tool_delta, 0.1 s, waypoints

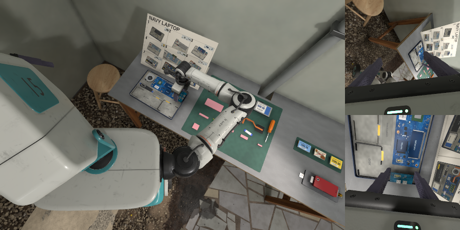R 67 906 442, -1 100 0, 53 1 85, 71. L -563 679 414, 60 74 30, 58 -66 48, 128. Base. Camera 940, 3 95 32, 100 -3 0

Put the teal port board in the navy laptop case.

R499500506500500500491 L500501500501500500500 B500500500
